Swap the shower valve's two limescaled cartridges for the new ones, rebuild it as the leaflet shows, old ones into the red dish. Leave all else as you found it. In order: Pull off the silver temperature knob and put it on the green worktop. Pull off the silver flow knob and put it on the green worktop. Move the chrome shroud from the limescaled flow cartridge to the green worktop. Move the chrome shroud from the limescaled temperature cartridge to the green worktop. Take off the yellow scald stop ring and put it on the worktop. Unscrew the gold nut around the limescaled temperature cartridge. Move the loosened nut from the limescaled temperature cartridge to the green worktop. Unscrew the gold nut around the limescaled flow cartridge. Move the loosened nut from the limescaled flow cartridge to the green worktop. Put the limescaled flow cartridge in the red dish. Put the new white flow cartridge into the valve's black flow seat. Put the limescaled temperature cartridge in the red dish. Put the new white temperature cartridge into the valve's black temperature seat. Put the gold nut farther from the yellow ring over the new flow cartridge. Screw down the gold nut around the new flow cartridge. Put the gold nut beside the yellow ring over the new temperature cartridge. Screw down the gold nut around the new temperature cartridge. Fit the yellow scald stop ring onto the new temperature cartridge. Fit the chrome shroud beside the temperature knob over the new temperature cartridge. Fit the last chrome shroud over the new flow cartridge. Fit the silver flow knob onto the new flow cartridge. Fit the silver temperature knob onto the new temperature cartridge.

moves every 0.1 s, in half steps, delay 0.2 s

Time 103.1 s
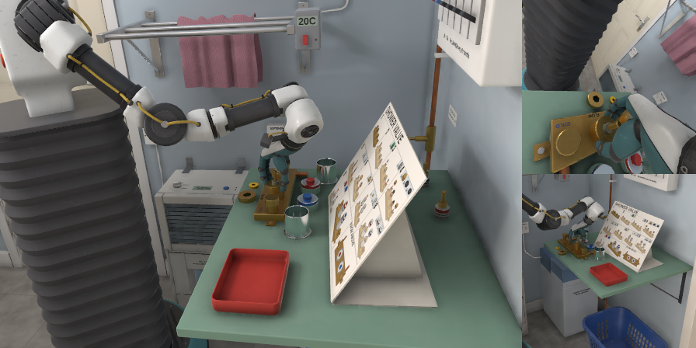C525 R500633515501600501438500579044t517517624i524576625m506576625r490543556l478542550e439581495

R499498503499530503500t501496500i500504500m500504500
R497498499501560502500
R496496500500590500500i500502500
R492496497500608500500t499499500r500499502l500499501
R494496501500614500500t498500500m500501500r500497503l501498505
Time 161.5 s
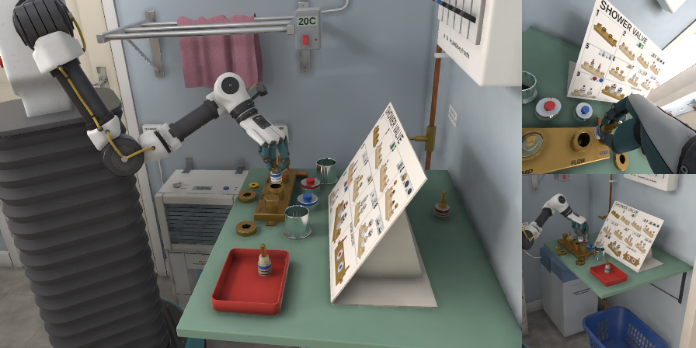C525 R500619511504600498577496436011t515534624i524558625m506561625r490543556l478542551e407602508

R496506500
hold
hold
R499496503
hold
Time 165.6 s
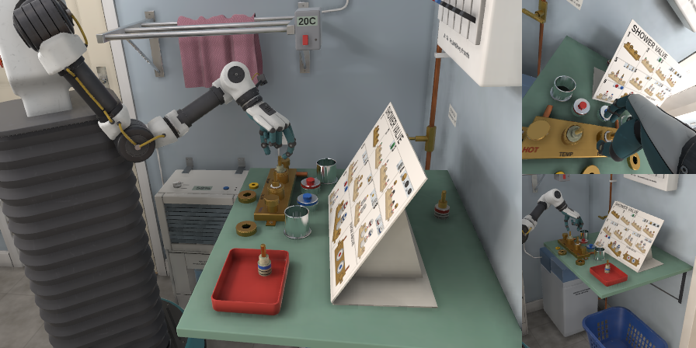C525 R502616531500600499587500451042t515518624i524575625m507575625r490540564l478539557e409599524

R499502512
hold
hold
hold
R497512504t500505500i500495500m500496500
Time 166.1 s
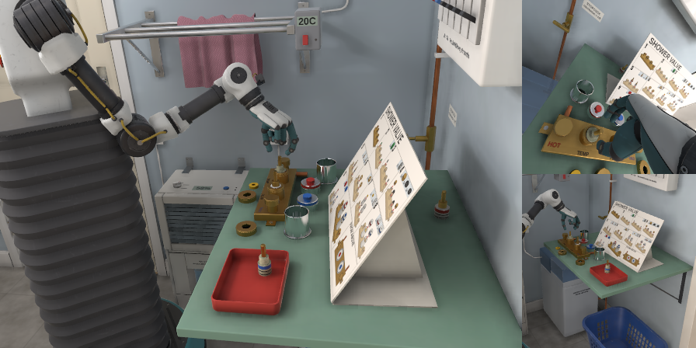C525 R504618538500600499591500458042t515518624i524575625m507575625r490540566l479539560e409598529

R499530503
R499546503t500505500i500495500m500496500
R498550501t500505500i500495500m500496500
R496544502t500504500i500495500m500496500
R498530501502500499500t500505500i500495500m500496500
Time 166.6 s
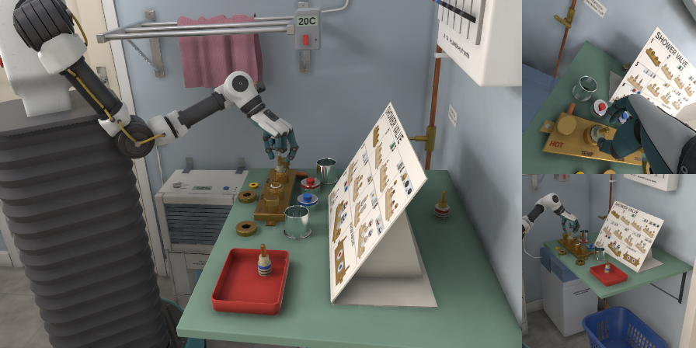C525 R504625539500600500591500458032t515523625i524570625m506571625r490540566l479539560e407599528

R498512501t500505500i500495500m500496500
Rt500505500i500495500m500496500
Rt500505500i500495500m500496500
R498496501500498500500t500505500i500495500m500496500
Rt500503500m500496500
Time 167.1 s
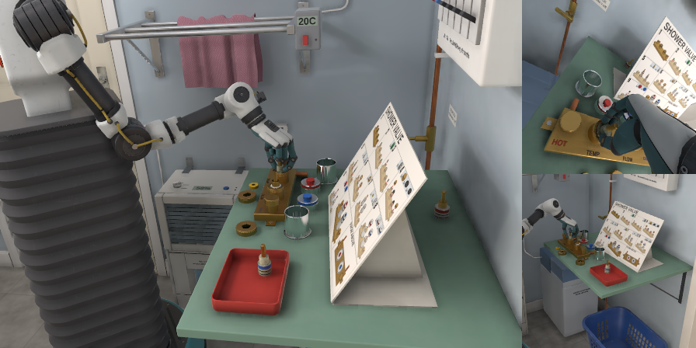C525 R504631539500600500591500458018t515530625i524562625m506564625r490540566l479539560e406600527

Rt500500499i499500499m500495500
Rt500507498i499496499m500499499l500500499
R496496502t501516495i498493498m499496498r500500497l500500498
R496484502t501519494i499492497m499495497l501500497
R496466502500502500500t501517495r500500497
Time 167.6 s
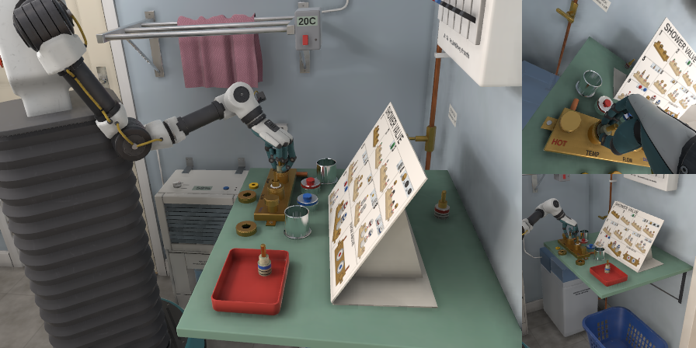C525 R504631539500600500591500459014t515531625i524559625m507561625r490540566l478539559e406600527

R499440498i498491497m500493497r500500497l501501497
R497420490m500492497r500500497
R494418470t502517494i498491497m500491496r500500497l500500498
R490428447t502520493i498489496m500490496r500500497l500500498
R488440419l500501498
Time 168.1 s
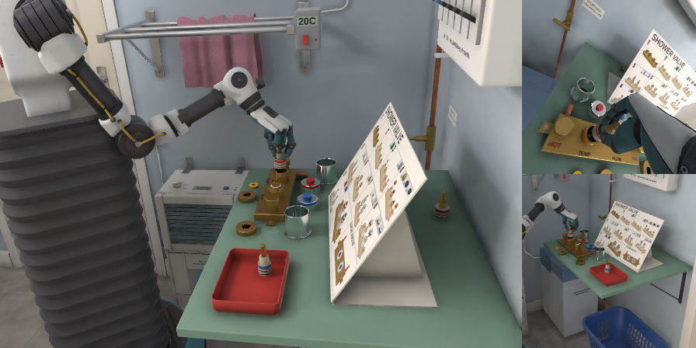C525 R504619537500600501591500458011t515534624i524558625m506562625r490540561l479540555e408599528

R485448401r500501497l500501498
R484462390l500501498
R483470386498502501500
R482478384498508501500r500501499l500501499
R482482384500518500500
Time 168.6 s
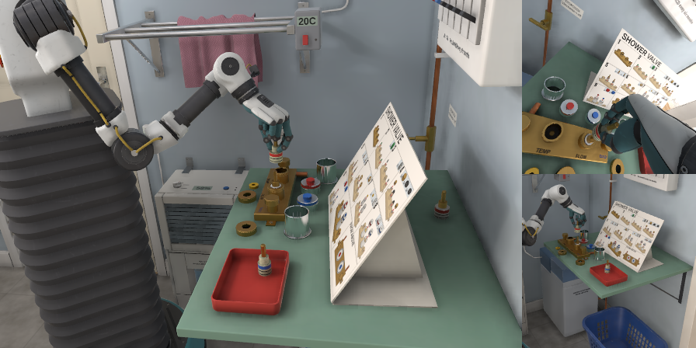C525 R500607514500600501591500458011t515534624i524558625m506562625r490541557l478541552e412600508

R483488384500530500500
R483494384500542500500m499490495r499502499
R484498385500546500500
R485502387500550500500
R485504396498554501500
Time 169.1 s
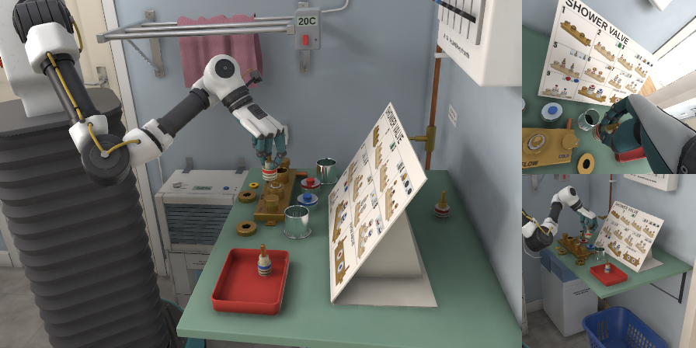C525 R496605484500600501578500438011t515534624i524558625m506561625r490543556l478542551e410590469

R487506404498558501500
R489510408500560500500
R489512408500560500500
R488516406498558501500
R487522404498558501500
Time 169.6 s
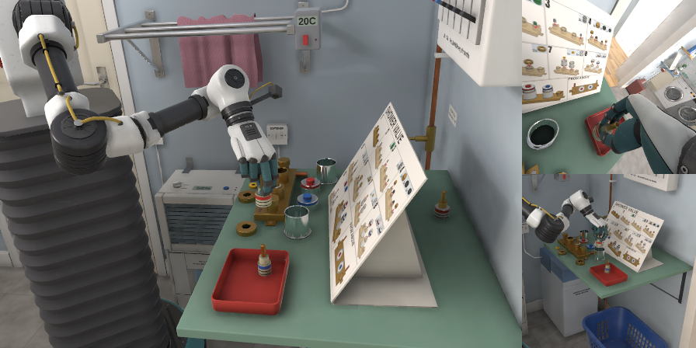C525 R493608458500600501540501408011t515534624i524558625m505561625r490543556l478542551e410570446

R487528404500556500500
R485534405500550500500
R488544410498530501500
R488556419497512499500
R490560443
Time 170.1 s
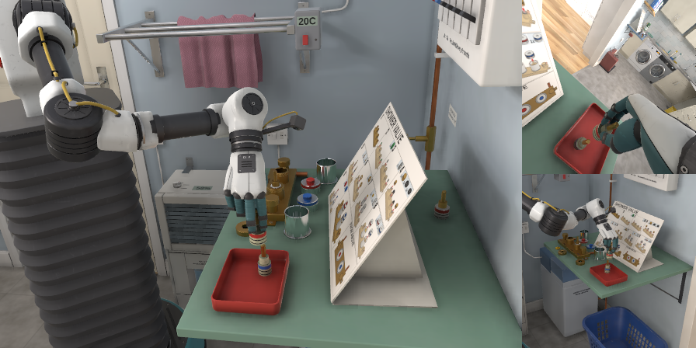C525 R489616434500600501494501400011t515534624i524558625m505561625r490543556l478542551e411561441

R493552468
R496534491500500500500
R497512499
hold
hold
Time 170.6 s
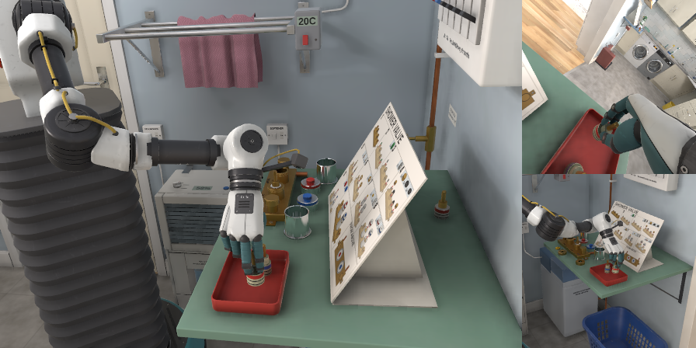C525 R488628423500600500491500400011t515534624i524558625m505561625r490543556l478542551e409567443

hold
R499512503
R499526503
R499536503
R499532503
R499526503i498488495m501491496
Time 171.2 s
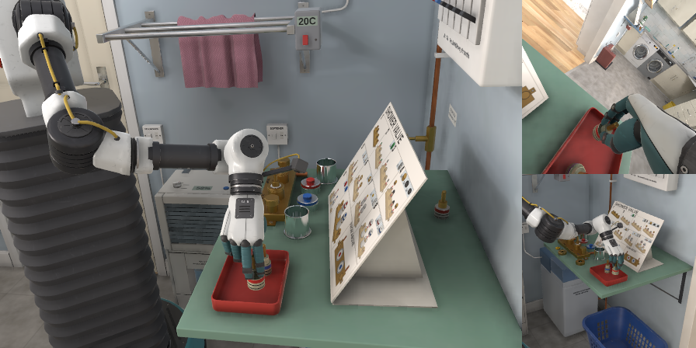C525 R488632423500600500491500400011t515534624i524558625m505561625r490543556l478542551e409570446

R499516503
hold
hold
hold
Rt502516495i497492497m499493497
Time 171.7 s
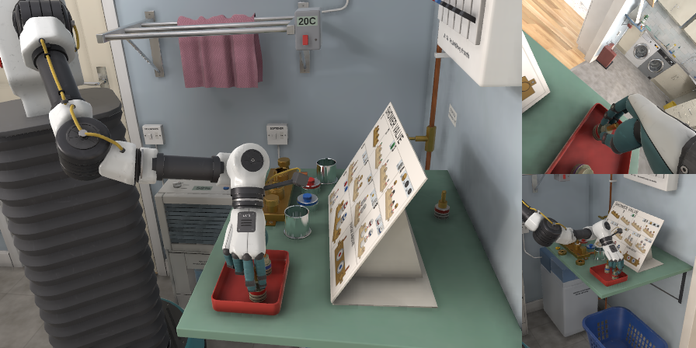C525 R488638423500600500491500400011t515533624i525557625m507561625r490543556l478542551e409576450

R499498503500498500500t500505498i499497499m500498499
Rt500499500i500501500m500501500
R498496501t500497500i501503500m500503500
R498478501t500496500i501505500m500505500
R499454503t500485500i500517500m500516500r500498504l501498502
R503426507498502496500t500487500m500511501r500499503l501497503
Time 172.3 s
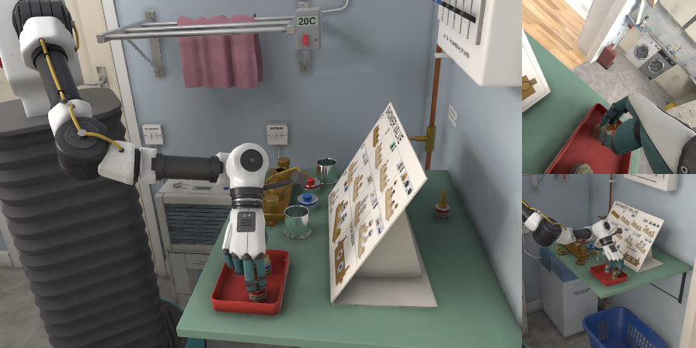C525 R488638423500600500492500400016t515530625i525559625m507564625r490543556l478542551e409575450

R508416516497504490500t500492499i499511500m500506500r500498507l500498505
R525436541494510474500t500498500r500500504
R541464567492518455500r500500504l500500502
R548488581491520444500r500500502l501500502
R546494580492518442500r500500502
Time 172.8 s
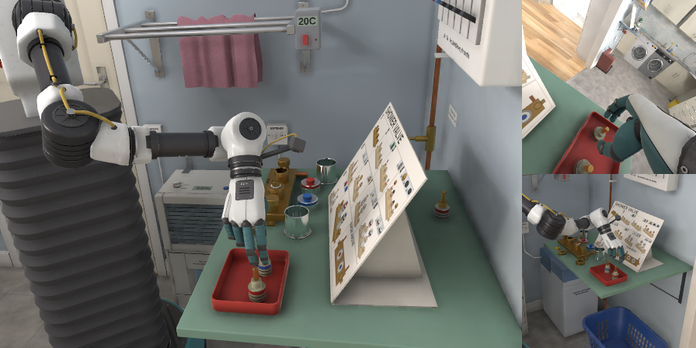C525 R492623428513599496487498401042t514518624i524575625m507575625r490541562l478539556e409564442

R540498574493516444500r500500502l501500502
R537500567493514448500l500500502
R529500555493512459500r500499501
R520500541494508470500r500499501
R510498522496504482500
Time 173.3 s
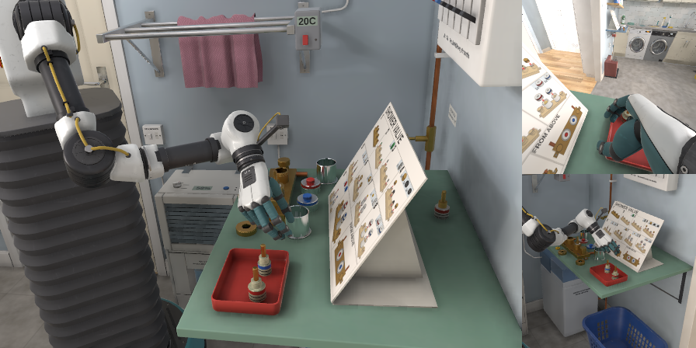C525 R504621445555582485472501404042t514518625i524575625m507575625r490541565l479539559e407585459

hold
R499496503
hold
hold
B500501503
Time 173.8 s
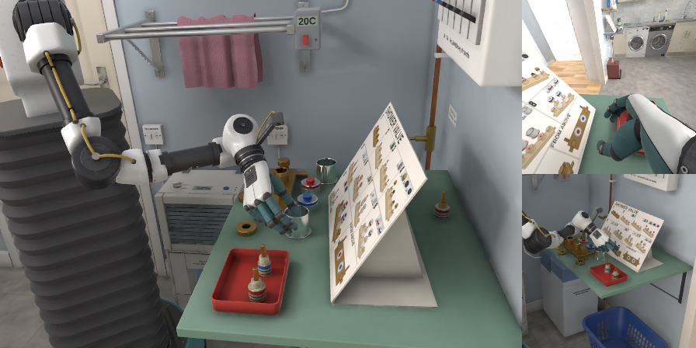C525 R507621449563576481470501405042t514518625i524575625m507575625r490540566l478539560e406590466

B501502514
B503505529
B504507544
B505509555
B506511563
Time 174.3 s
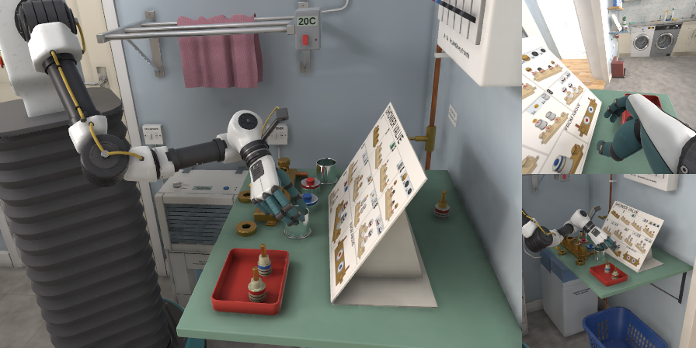C525 R512621459564576485476502403042t514518625i524576625m507575625r490540566l478539560e410590470

B507512569
B507512571
B506511569
B505510564
B505509554
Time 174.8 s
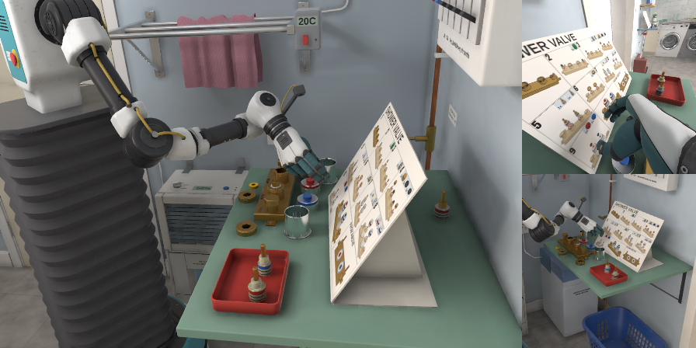C525 R530621509565576501501501400042t514518625i524575625m507575625r490540566l478539560e427590492

B504507542
B503505529
R499496498500500500500 B501502514
B503495504
B509483503
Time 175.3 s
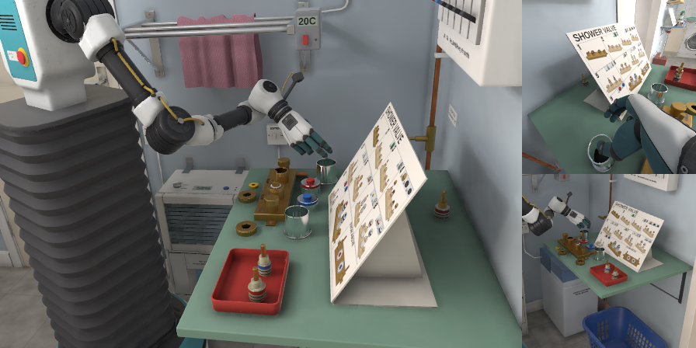C525 R534621541564576512516501401042t514518625i524576625m507575625r490540566l478539560e436590511

B517470507
B523459510
B527453512
B528452512
B526454512
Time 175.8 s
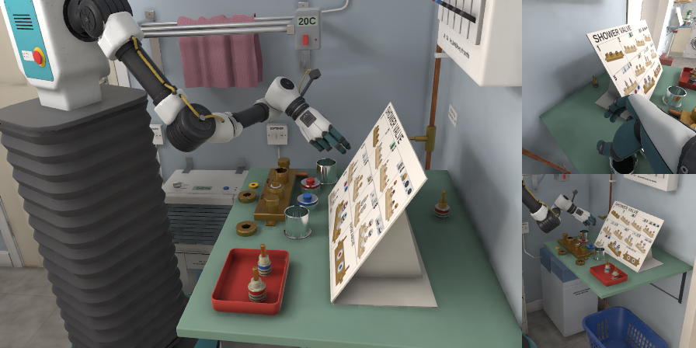C525 R547620543564575513519501402042t514518625i524576625m507575625r490540566l478539560e451590511

B521462510
B515472507
B508486503
hold
hold
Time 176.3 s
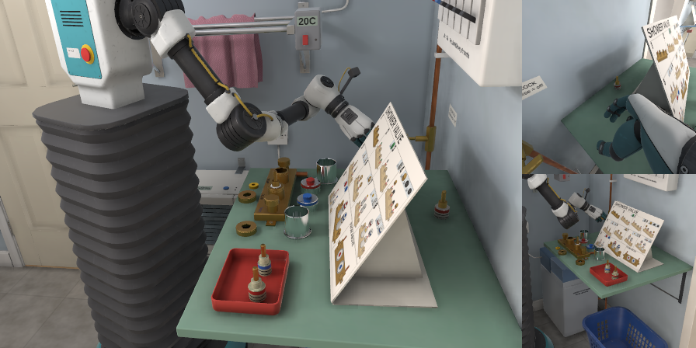C525 R576622548563576516523501403042t514518625i524576625m507575625r490540566l478539560e478590511

R496496500
hold
hold
hold
hold
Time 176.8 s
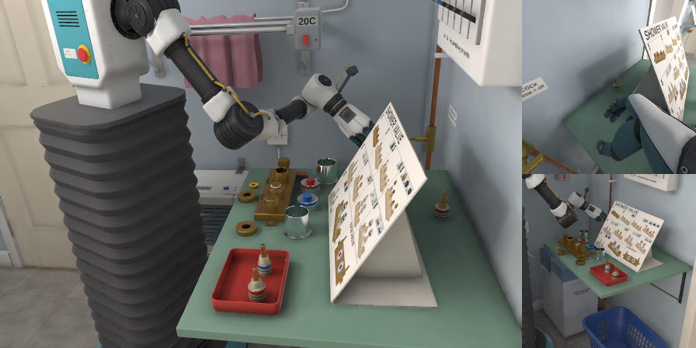C525 R574621548563576516523501403042t514518625i524576625m507575625r490540566l478539560e479590512

hold
hold
hold
hold
R500496500
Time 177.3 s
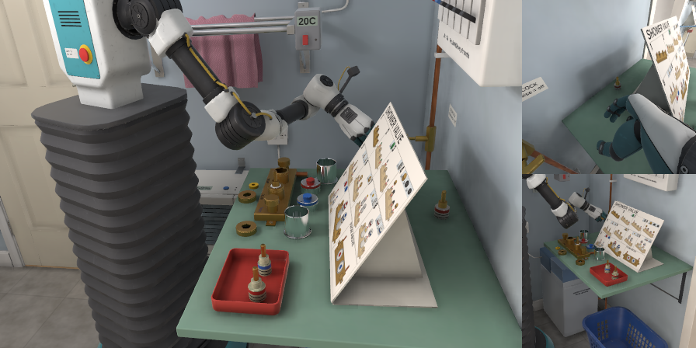C525 R575621548563576516523501403042t514518625i524576625m507575625r490540566l478539560e479590512

Re505502497
Re506508495
Re510514493
Re513516489
R498494501e516518488
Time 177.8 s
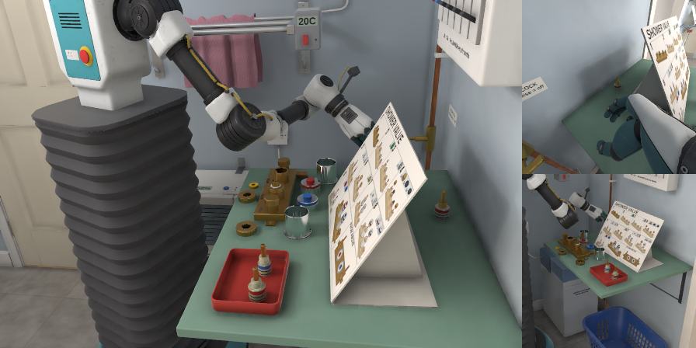C525 R575621548563576516523501403042t514518625i524576625m507575625r490540566l478539560e480591511

Re518520487
Re522522485
Re523522484
Re525520483
Re525518483
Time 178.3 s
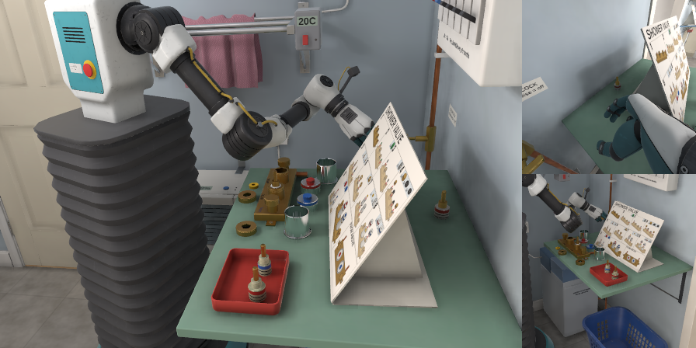C525 R575621548563576516523501403042t514518625i524576625m507575625r490540566l478539560e483596508

Re525514483
Re525512483
Re523508484
Re522506485
Re520502486
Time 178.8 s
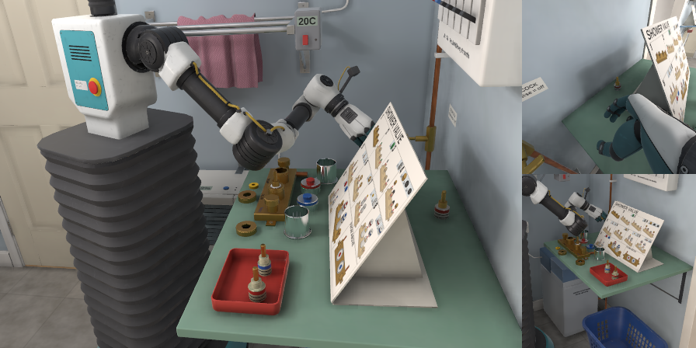C525 R575621548563576516523501403042t514518625i524576625m507575625r490540566l478539560e489601504

R498498501e516500488
Re512500492
hold
hold
hold
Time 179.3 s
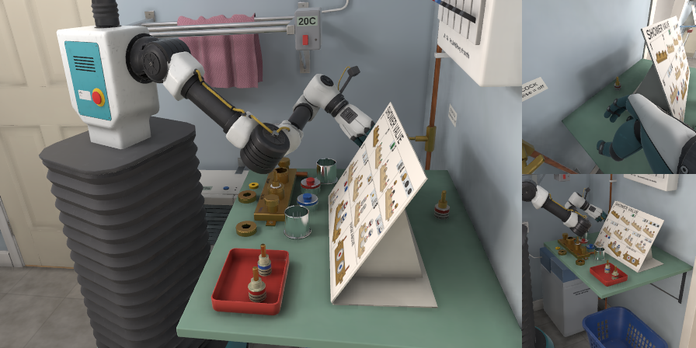C525 R575621548563576516523501403042t514518625i524576625m507575625r490540566l478539560e493602502

hold
hold
R514502482499506503500
R530504461497514504500
R544506445496522506500
R551504440495526507500
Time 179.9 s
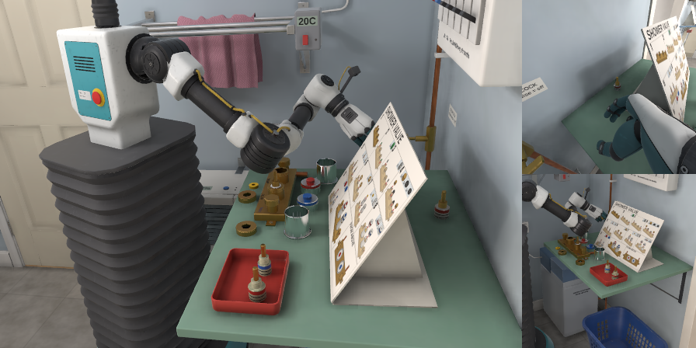C525 R576621547563576515522501402042t514518625i524575625m507575625r490540566l478539560e494601501

R554502438495528509500
R554500438494530510500
R550500433494530512500
R544500430495530513500
R534498423499528512500
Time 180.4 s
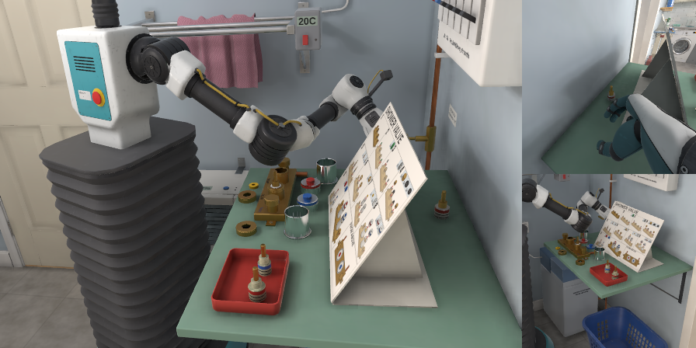C525 R589623531559581498499498400042t514518625i524576625m507575625r490540566l478539560e499599508

R526498421502526513500
R518498413503524512500
R511500412503522512500
R506502412504520509500
R504502416506518508500
